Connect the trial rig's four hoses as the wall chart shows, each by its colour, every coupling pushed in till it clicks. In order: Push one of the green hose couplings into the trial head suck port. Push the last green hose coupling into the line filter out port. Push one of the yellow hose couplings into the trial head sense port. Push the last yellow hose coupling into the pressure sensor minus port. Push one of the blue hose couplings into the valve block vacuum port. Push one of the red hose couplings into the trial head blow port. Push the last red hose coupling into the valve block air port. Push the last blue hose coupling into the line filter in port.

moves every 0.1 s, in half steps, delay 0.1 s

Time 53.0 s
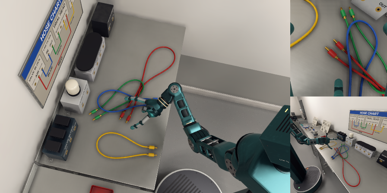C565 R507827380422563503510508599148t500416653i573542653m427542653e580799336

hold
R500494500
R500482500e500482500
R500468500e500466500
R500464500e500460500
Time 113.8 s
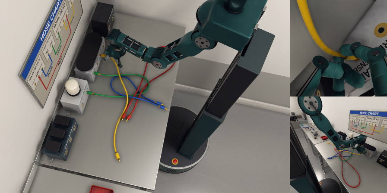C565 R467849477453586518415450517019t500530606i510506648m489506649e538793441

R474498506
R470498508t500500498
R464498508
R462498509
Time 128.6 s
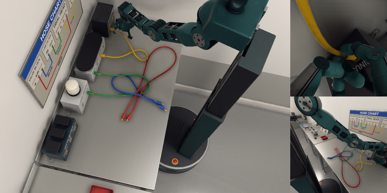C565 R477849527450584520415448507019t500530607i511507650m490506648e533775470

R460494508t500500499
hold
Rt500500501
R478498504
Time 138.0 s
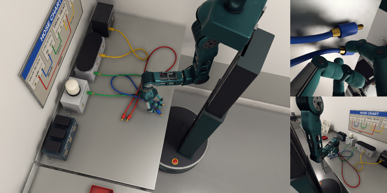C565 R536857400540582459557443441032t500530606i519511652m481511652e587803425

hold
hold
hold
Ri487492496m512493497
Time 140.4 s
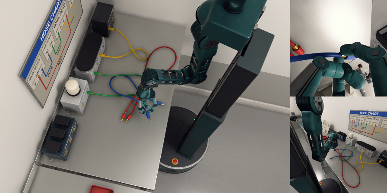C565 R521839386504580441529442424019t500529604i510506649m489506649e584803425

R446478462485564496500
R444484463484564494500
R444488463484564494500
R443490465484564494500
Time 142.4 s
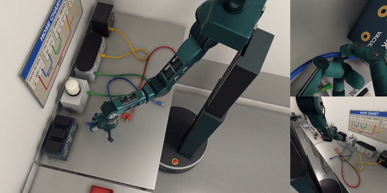C565 R455843367437578508425437521019t500529604i510506648m489506649e535790399

hold
R496506491496500500500
R487514482492502497500
R477520476485504496500
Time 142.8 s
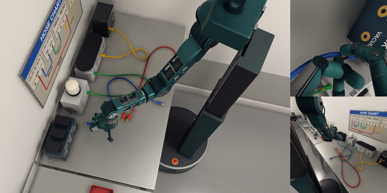C565 R455844367437578507425437521019t500529604i510506648m489506649e535790399

R472522474481502493500
R470520479482502495500
R469514486485502496500
R475508494
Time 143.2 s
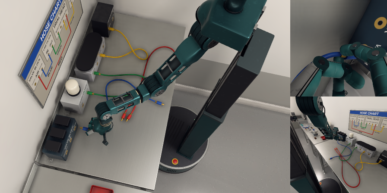C565 R450848361440580500423443530019t500529604i510506648m489506649e529785398

R479502499
R483500502
R482500504
R485500505
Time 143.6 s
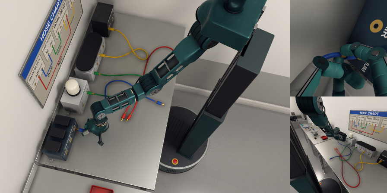C565 R445849361441581497423445532019t500529604i510506648m489506649e524781397

R488500503
R492498502
R492494502
R492494502
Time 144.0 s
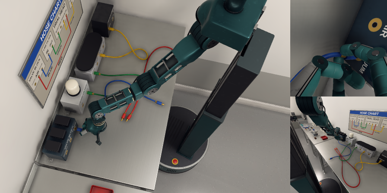C565 R443850361441581497423445532019t500529604i510506648m489506649e521779396

R490494503
R486494502
R484494503
hold
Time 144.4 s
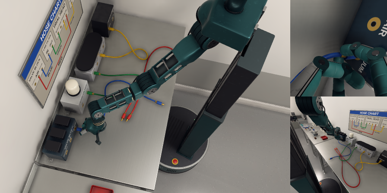C565 R442849362442581497422446532019t500529604i510506648m489506649e520778396

hold
Rt500500501
hold
R489496501
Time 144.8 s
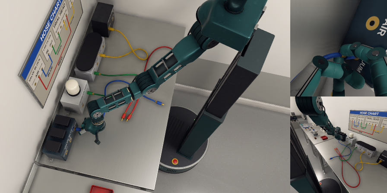C565 R442849362442581497422446532019t500529605i510506648m489506649e520777396

R483498502
R476496505
R470494506
R464494508
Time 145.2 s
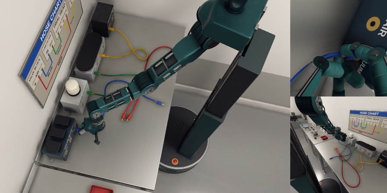C565 R441849362442582497422446532019t500529605i510506648m489506649e518776396

R462494509t500500499
R460492508
R459492511
R462492509t500500501
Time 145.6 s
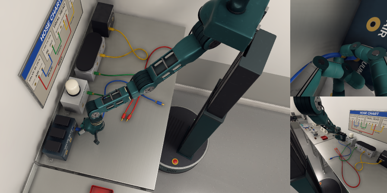C565 R441849362443582497421447531018t500529604i510506647m489506648e515772395

R478496504
R488496503t500501502
R496496502
R504496498
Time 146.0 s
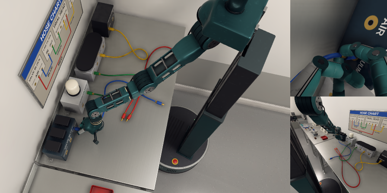C565 R440849362442581497422446532019t500529606i510506648m489506648e516774396

R506496499
R508496498t500499498
R508498498
hold
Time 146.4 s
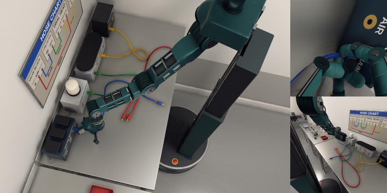C565 R440849362441581497423445532019t500529605i510506648m489507649e519777397

hold
Rt500500501i500500497m501500497
Ri508505499m492505499
Rt500501502
Ri508505498m492505498
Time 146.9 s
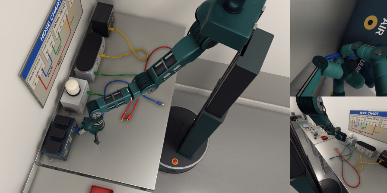C565 R441849362441581497423445532024t500529605i513508647m485509648e520777396

Rt500500501i507504502m494504502
Rt500499498i503502504m498501503
Ri498499504m502499504
Ri498499503m503498503
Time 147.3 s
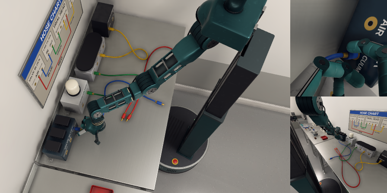C565 R441848362441581497423445532036t500529605i521512649m478513650e520778396

Ri498499502
Ri500500502
Rt500501501
hold
